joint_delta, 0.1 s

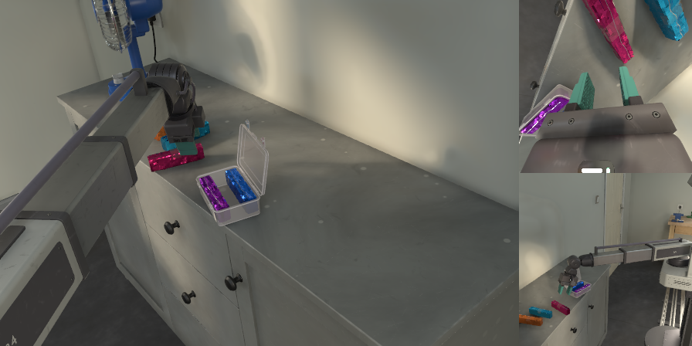R joints -43 173 173 2 -70 -96, 643 553 83, 23 26 -94, 62 70 35, 42. Torso joints 584. Base. Camera 170 -412 644, 47 70 -53, 79 -61 -10

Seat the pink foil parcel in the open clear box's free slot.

R490516516505436440500 B500500500
